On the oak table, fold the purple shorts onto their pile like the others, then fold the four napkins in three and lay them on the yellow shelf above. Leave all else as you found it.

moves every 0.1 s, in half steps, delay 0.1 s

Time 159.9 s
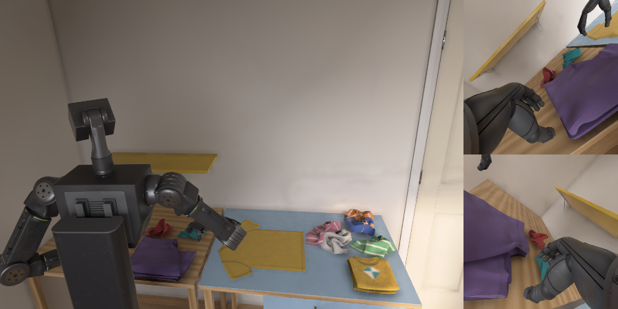C521 R443745608481597518432474569057t512504605i518574606m503575605r490575602l478573592e492686520 L361740573505597523484524404040t513487605i518434605m503435606r489434602l477433592e300690490

R508478519493532491500
R508480521493534493500
R510482523492534495500
R510484525492534495500
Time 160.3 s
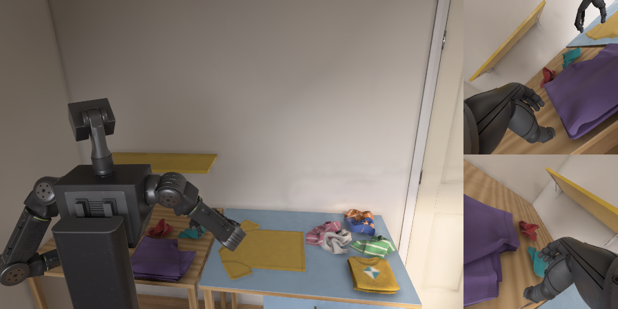C521 R445741612489598516446480582057t513504605i518574606m503575605r490575602l478573592e492686520 L361740573505597523484524404040t513487605i518434605m503435606r489434602l477433592e300690490

R509484527492534495500
R507486529492534495500
R507486531492534497500
R507486533492534497500
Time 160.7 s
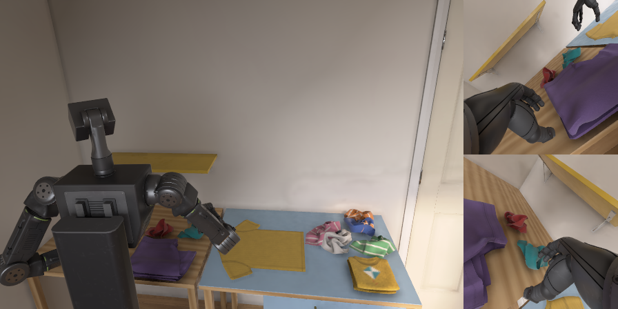C521 R447739617494599513464486592057t513504605i518574606m503575605r490575602l478573592e486690521 L361740573505597523484524404040t513487605i518434605m503435606r489434602l477433592e300690490

R507488535492534495500
R505490535492534495500
R503492530494528495500
R502494522496522498500
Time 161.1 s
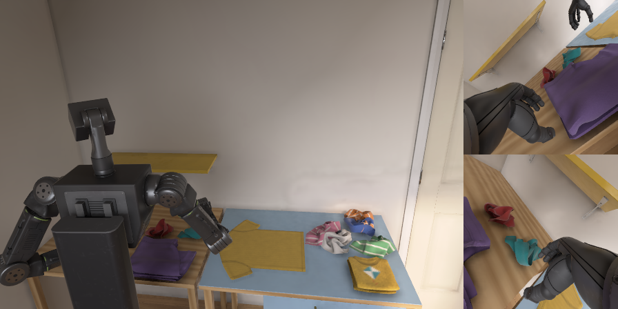C521 R448737623498600509483491598057t513504605i518574606m503575605r490575602l478573592e478693525 L361740573505597523484524404040t513487605i518434605m503435606r489434602l477433592e300690490

R501496512
hold
hold
hold
R499496492t500498500i500503500m500502500r500502500l499505498 L504500504500506502500t500504500i500496500m500495500r500496500l500496500
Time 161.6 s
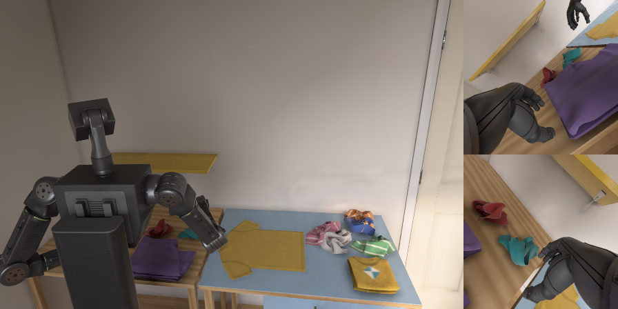C521 R449737626499600507491492599057t513504605i518574606m503575605r490575602l478573592e475694528 L361740573505597523484524404040t513487605i518434605m503435606r489434602l477433592e300689490

R497494486502496500500 L505502511500514504500
R496488476504492500500 L510504521499524506500l500497500
R495486469508490503500 L511506527499530506500m500499500l500499500
R494482463508490503500 L515506534499534506500
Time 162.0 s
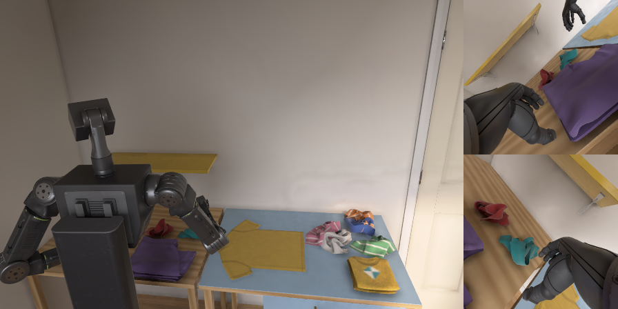C521 R448736624499600509489491599061t512503605i518576606m503576605r490576602l477575592e476694526 L362740575504597523477523406048t512491605i518431605m503430605r489430602l477429592e298690494

R494484461508490503500 L515506534497534506500
R494482461508488503500 L513506533497534508500
R494482463510488503500 L513506533497534508500
R494482463510488503500 L515506536499536506500
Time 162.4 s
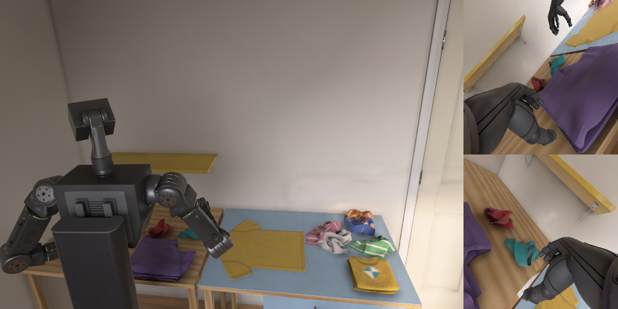C521 R447733618497599513483486597061t512503605i518577606m503576605r490576602l477575592e480694519 L365741581504598521457521412048t513491605i518431605m503430605r489430602l477428592e293689506

R494484461508488503500 L515506536499536506500
R494482461508488503500 L515506534499536506500
R494484461508488503500 L515506534497534506500
R494482463508488503500 L515506534497534506500
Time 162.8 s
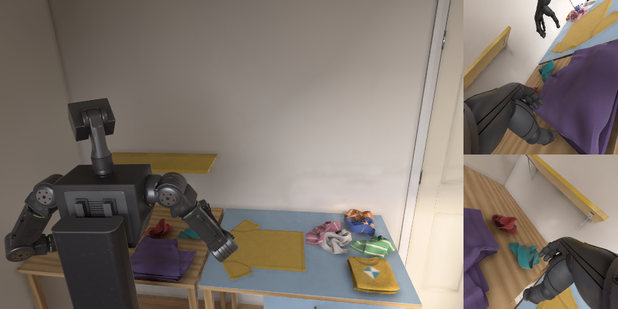C521 R446730612494598519476481595061t512503605i518577606m503576605r490576602l477575592e484693513 L367743587504598520438518424048t513491605i518431605m503430605r489430602l477428592e290686520

R496484463508490503500 L515506536497536508500
R496482463508490503500 L513506535499536508500
R494484461508488503500 L513506535499536508500
R494482461510488503500 L515506534499534506500
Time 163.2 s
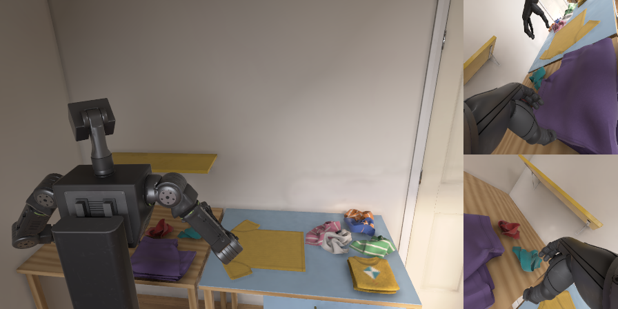C521 R445727605492597523470476592061t512503605i518577606m503576605r490576602l477575592e488691507 L370744594504598518422514439048t513491605i518431605m503430605r489430602l477428592e290682533

R494482461510488503500 L515506534497534506500
R494484461508488503500 L515506534497534506500
R494484463508490503500 L515504534497534506500
R495486469508490503500 L513504529499530506500e521464570
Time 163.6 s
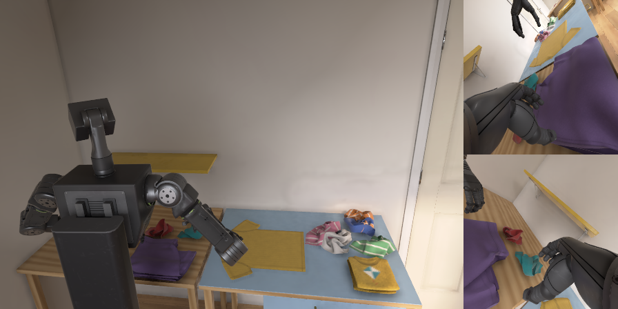C521 R444724599488595528464470588061t512503605i518577606m503576605r490576602l477575592e493688501 L373746600503599516411510456048t513491605i518431605m503430605r489430602l477428592e292677547

R496488476 L508502523499522506500e519470554
L505500513
R499496492502498500500
R498498496 L500498498500502500500
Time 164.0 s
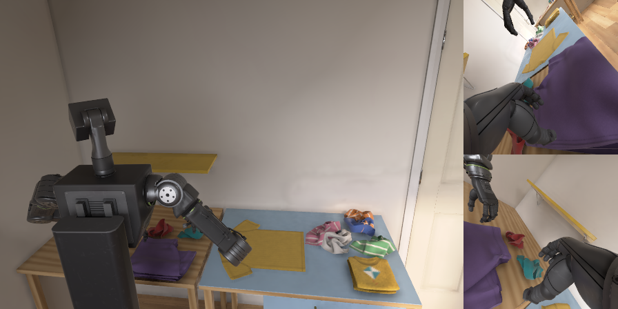C521 R443722595486594530460467586061t512503605i518577606m503576605r490576602l477575592e496685497 L374747604502599515405507469048t513491605i518431605m503430605r489430602l477428592e295672556

hold
hold
hold
hold
hold
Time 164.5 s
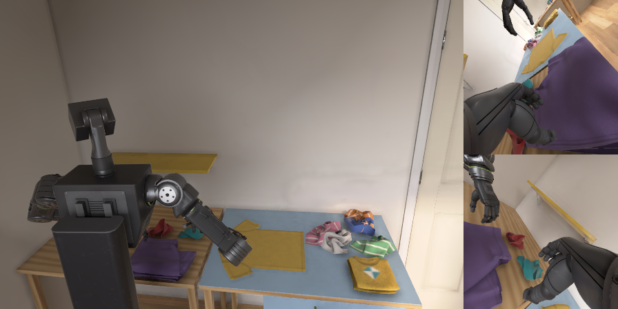C521 R443722595486594531460466585061t512503605i518577606m503576605r490576602l477575592e496685497 L375747605502599515405507471048t513491605i518431605m503430605r489430602l477428592e295671557

hold
L498498496
hold
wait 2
B500501500
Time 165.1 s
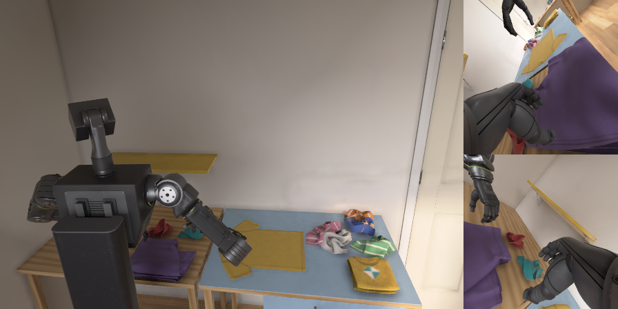C521 R443722595486594531460466585061t512503605i518577606m503576605r490576602l477575592e496685497 L374747604502599515405507471048t513491605i518431605m503430605r489430602l477428592e295671557

B502507497
B505519491
B508532484
B510543479
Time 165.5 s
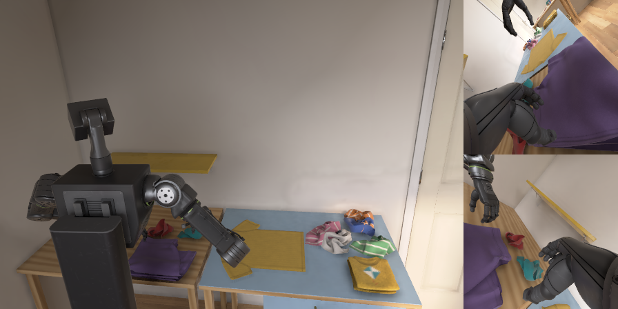C521 R442722595486594531461466586061t512503605i518577606m503576605r490576602l477575592e492685497 L373746605502599516404506472048t513491605i518431605m503430605r489430602l477428592e292671559

B513552476
B514556474
B515556473
B514553474
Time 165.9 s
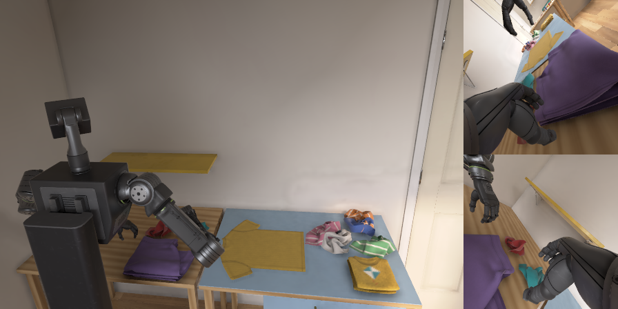C521 R425721600489594532468466588061t512503605i518577606m503576605r490576602l477575592e472685497 L357747615504599515402507480048t513491605i518431605m503430605r489430602l477428592e276671573

B512547477
B509538482
B506526488
B503512494
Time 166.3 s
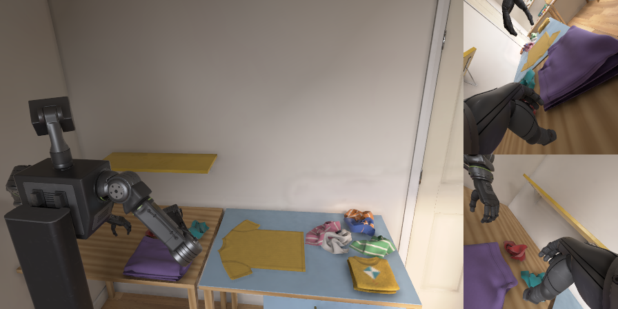C521 R413722604491594532473466590061t512503605i518577606m503576605r490576602l477575592e452685498 L347747624505599515401507486048t513491605i518431605m503430605r489430602l477428592e263671588

R507500495500500502500 B506504497
B515504495
B526509491
B537513487
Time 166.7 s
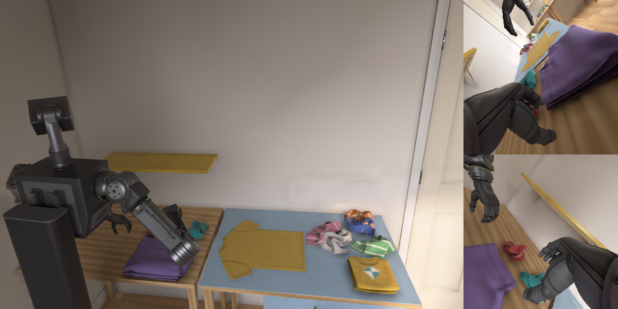C521 R415721606491594533475466591061t512503605i518577606m503576605r490576602l477575592e450685501 L349746627505599515401506488048t513491605i518431605m503430605r489430602l477428592e261671594

B545515485
B550517484
B550517483
B547516483
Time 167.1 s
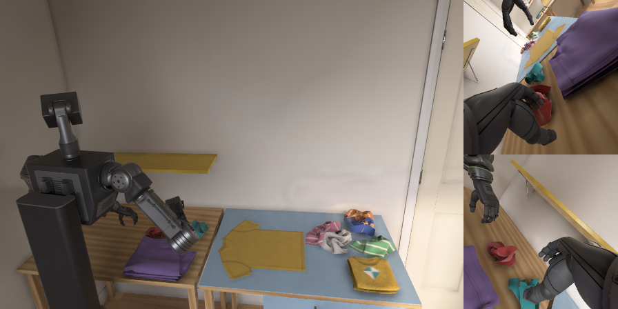C521 R416722626493594533479467592061t512503605i518577606m503576605r490576602l477575592e447685516 L351747650506599514401507492048t513491605i518431605m503430605r489430602l477428592e263671617

R503498490 B541514486
B533511489
B522507492
B510504496
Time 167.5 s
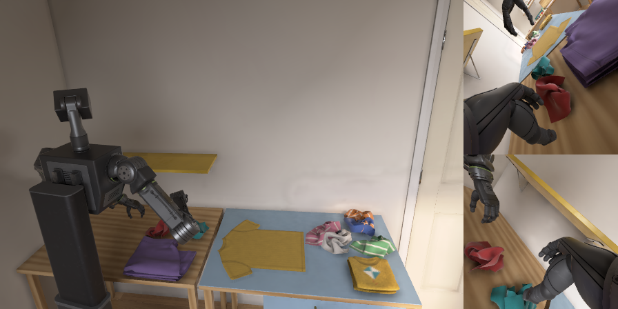C521 R420722640494594533483467593061t512503605i518577606m503576605r490576602l477575592e446685530 L356747667506599514400507496048t513491605i518431605m503430605r489430602l477428592e266671639

hold
hold
hold
hold
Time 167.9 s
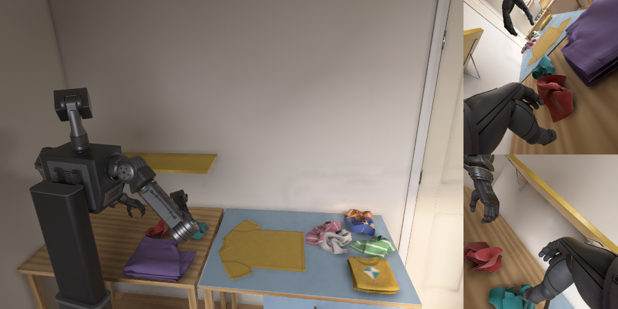C521 R420721640494594533483466593061t512503605i518577606m503576605r490576602l477575592e446685532 L356746667506599515400507497048t513491605i518431605m503430605r489430602l477428592e267671642

hold
hold
hold
hold
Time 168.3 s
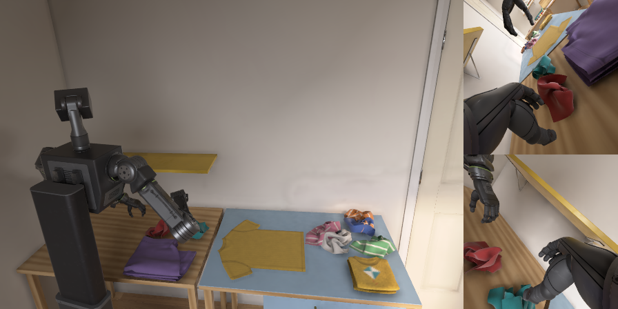C521 R420722641494594533483467593061t512503605i518577606m503576605r490576602l477575592e446685533 L356747668506599514400507497048t513491605i518431605m503430605r489430602l477428592e267671642

hold
hold
hold
L507506507500502500500
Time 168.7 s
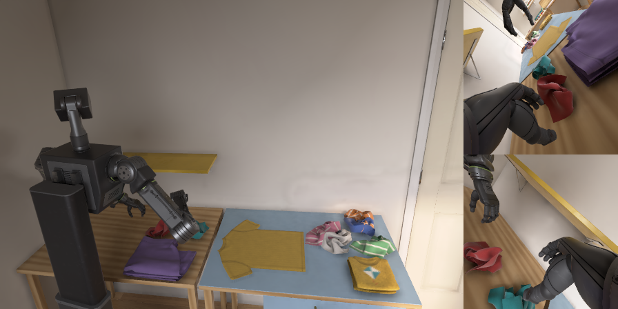C521 R420722641494594533483466593061t512503605i518577606m503576605r490576602l477575592e446685532 L356747667506599514400507497048t513491605i518431605m503430605r489430602l477428592e267671642

L517516514500504502500
L528528521498506504500
L536538526498508504500
L537546528498510504500
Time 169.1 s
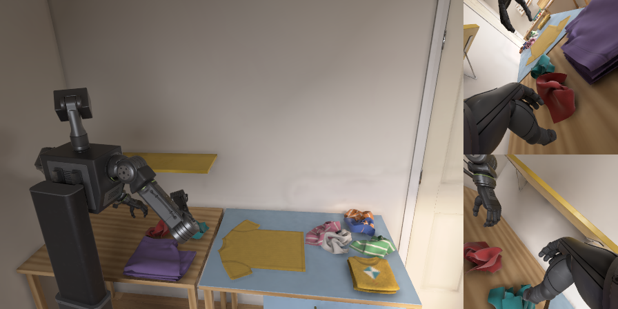C521 R420722641494594533483466593061t512503605i518577606m503576605r490576602l477575592e446685532 L360750670505599513400505499048t513491605i518431605m503430605r489430602l477428592e271672644

L537550528498510504500
L532552523497510506500
L528554519497508506500
L525556515498506504500
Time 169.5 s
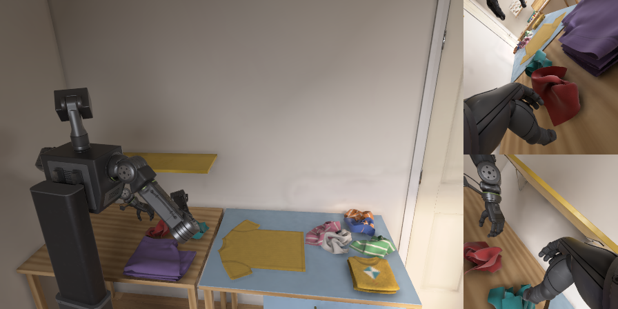C521 R420722641494594533483466593061t512503605i518577606m503576605r490576602l477575592e446685532 L366759675503599511400502505048t513491605i518431605m503430605r489430602l477428592e284674647

L521558512498504504500
L516552506
L510542503500502502500
L504526500
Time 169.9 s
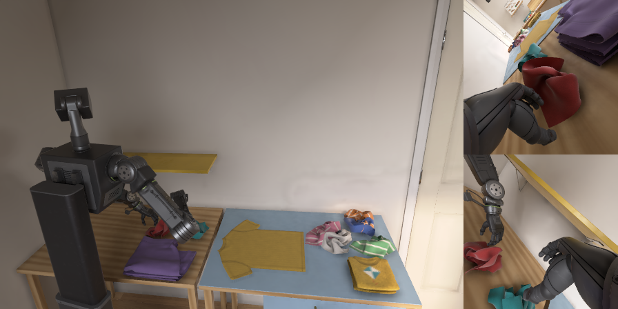C521 R420722641494594533483466593061t512503605i518577606m503576605r490576602l477575592e446685532 L370769677501600509400500508048t513491605i518431605m503430605r489430602l477428592e297681643

hold
L498502498
hold
hold
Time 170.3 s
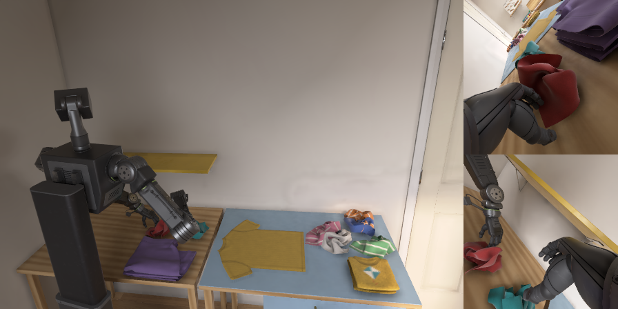C521 R420722641494594533483466593061t512503605i518577606m503576605r490576602l477575592e446685532 L370772678501600509400500508048t513491605i518431605m503430605r489430602l477428592e301683641

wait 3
L498500498
L498502500
L498504498
L498504500
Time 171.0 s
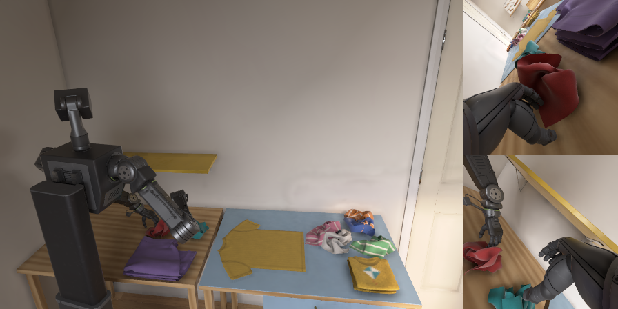C521 R420722641494594533483466593061t512503605i518577606m503576605r490576602l477575592e446685532 L370772678501600509400500508048t513491605i518431605m503430605r489430602l477428592e301683641

L498504498
hold
L498502498
L500502500
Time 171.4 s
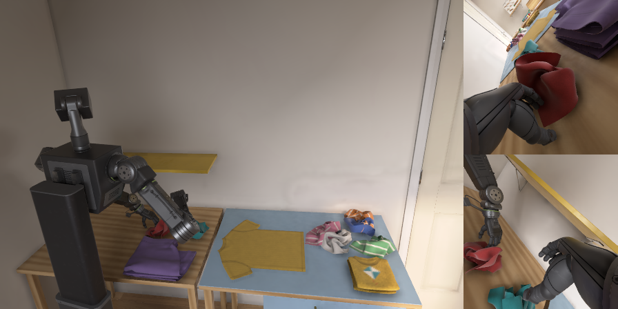C521 R420722641494594533483466593061t512503605i518577606m503576605r490576602l477575592e446685532 L370773678501600509400500508048t513491605i518431605m503430605r489430602l477428592e302684640

L500502500
L500502498
L498504498
hold
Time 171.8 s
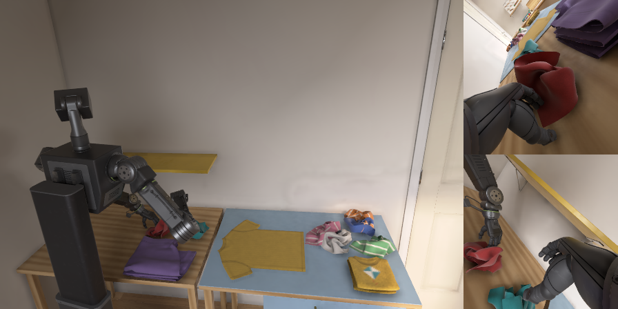C521 R420722641494594533483466593061t512503605i518577606m503576605r490576602l477575592e446685532 L370774678501600509400500508048t513491605i518431605m503430605r489430602l477428592e303684640

hold
hold
Lt500497500i500503501m500503500r500503500l500502500
Lt500495500i500505500m500505500r500505500l500505500
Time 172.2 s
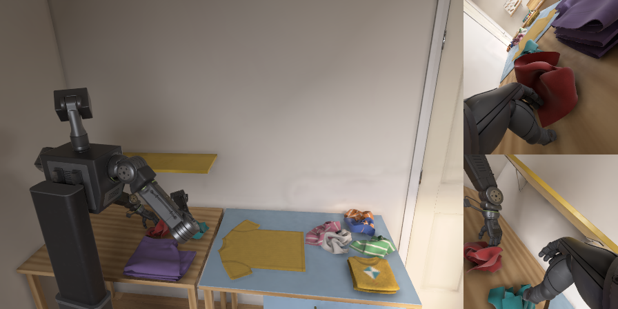C521 R420722640494594533483466593061t512503605i518577606m503576605r490576602l477575592e446685532 L370774678501600509400501508048t513491605i517431605m503430605r489430602l477428592e304684639

Lt500495500m500505500r500505500
Lt500496500i500505500m500505500r500505500l500504500
Lt500496500i500505500m500506500r500505500l500504500
Lt500496500i500505500m500505500r500505500l500504500
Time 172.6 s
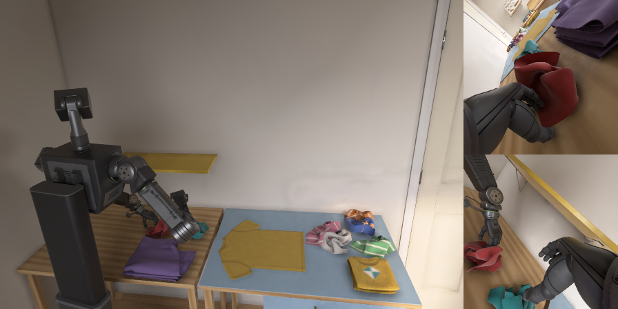C521 R420722640494594533483466593061t512503605i518577606m503576605r490576602l477575592e446685532 L370774678501600509400501508038t513486605i517435605m503437606r489437602l477434592e304684639

L496502500t500496500i500505500m500506500r500505500l500504500
Lt500495500i500505500m500506500r500505500l500504500
Lt500495500i500504500m500506500r500505500l500505500
L496502498t500495500i500504501m500506500r500505500l500505500
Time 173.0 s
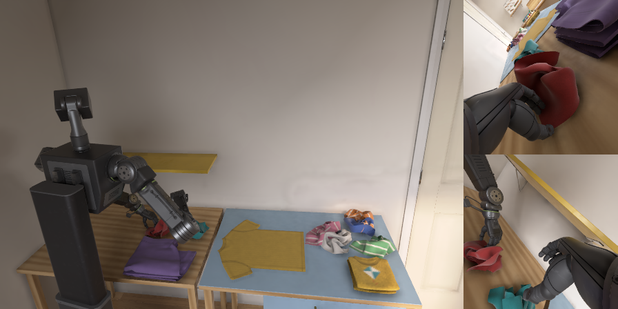C521 R420722640494594533483466593061t512503605i518577606m503576605r490576602l477575592e446685532 L370774678501600509400501508028t513482605i517440605m503444606r489443602l477439592e304684640

Lt500494500i501504501m500506500r500505500l500505500
Lt500494500i501505500m500506500r500505500l500505500
Lt500494500i500507500m500506500r500505500l500505500
Lt500494500i500507500m500506500r500505500l500505500
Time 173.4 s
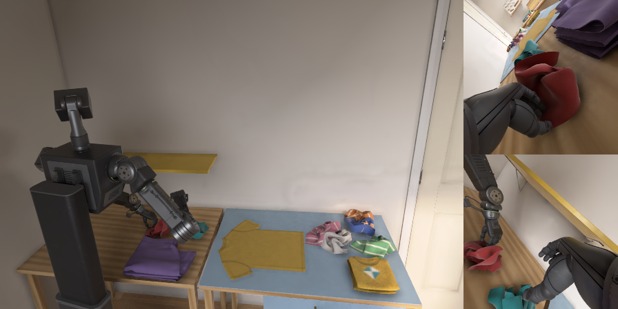C521 R420722640494594533483466593061t512503605i518577606m503576605r490576602l477575592e446685532 L370773678501600509400501508015t513476605i518445606m503451606r489449602l477446592e304684640

Lt500494500i500506500m500506500r500505500l500506500
L494502499t500494499i500507499m500506499r500505500l500506500
Lt500494499i500507499m500506499r500505500l500506500
Lt500494500r500505500l500506500
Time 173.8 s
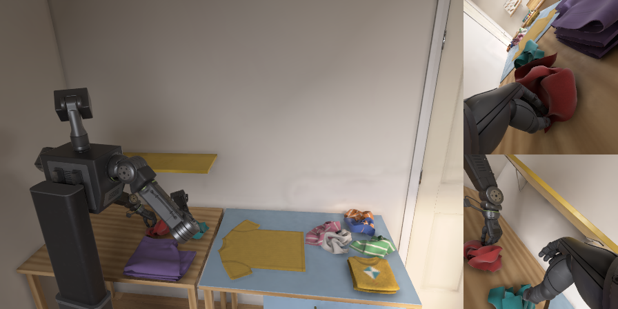C521 R420722640494594533483466593061t512503605i518577606m503576605r490576602l477575592e446685532 L370773678501600509400501508003t513470605i518452605m503458606r489455602l477452592e303684640

Li500505500r500505500l500506500
L496502498t500493500i500505500
Lt500491499i500506499
Lt501492497i500504498m500502499
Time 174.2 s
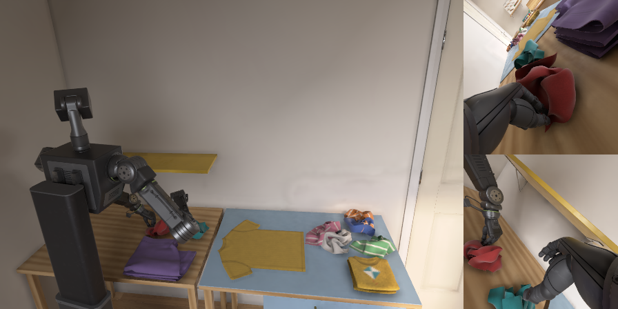C521 R420722640494594533483466593061t512503605i518577606m503576605r490576602l477575592e446685532 L370773678501600509400500508000t512468606i518456606m503461606r489461602l476459592e303684640

Lt501485495i499509497m500503498
Lt502479493i498511496m501505498
Lt503478493i498511496m501505498
hold
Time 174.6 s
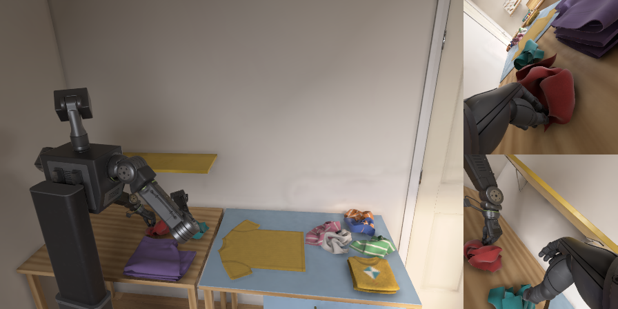C521 R420722641494594533483466593061t512503605i518577606m503576605r490576602l477575592e446685532 L370774678501600509400500508000t511465606i517457606m504461606r489461602l476460592e303684640

Lt503479492
Li500512495
hold
hold
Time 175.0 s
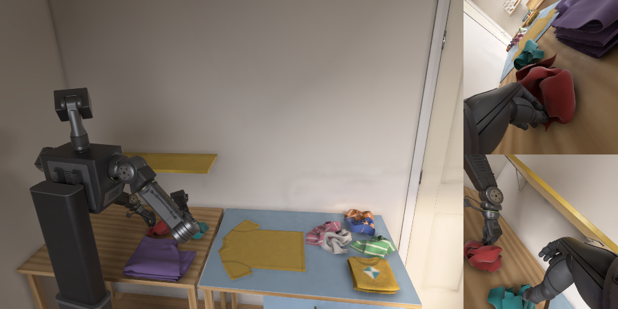C521 R420722641494594533483466593061t512503605i518577606m503576605r490576602l477575592e446685532 L370774678501600509400500508000t512462605i518459605m504461606r489461602l476460592e303684640

Li498509496
hold
L496498498
L494492497
L492482497
L490472495
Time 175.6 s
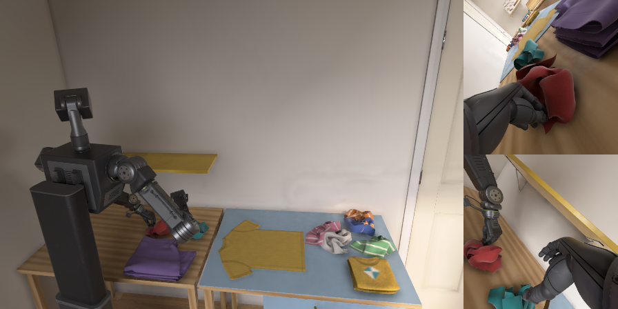C521 R420722641494594533483466593061t512503605i518577606m503576605r490576602l477575592e446685532 L370773678501600509400500508000t511461605i517458605m503461606r489461602l476460592e303684640

L488464495
L485464490498496498500
L483462490498492496500
L481464490498490496500
